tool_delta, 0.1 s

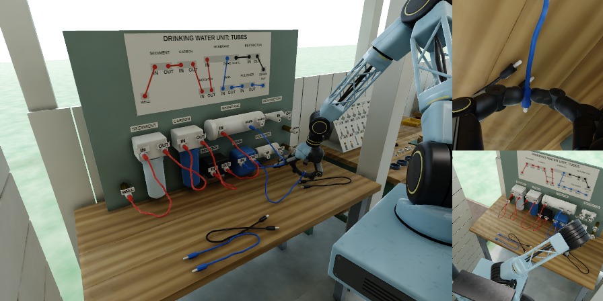R 338 580 1039, -10 97 21, -86 -19 48, 8, tips 0 -18 157, 30 128 154, 0 13 159, -30 124 158. Base. Camera 636, -1 39 92, 100 3 0

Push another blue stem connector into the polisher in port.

R493528501489506474492t500516491i500502498m500476485r500500500
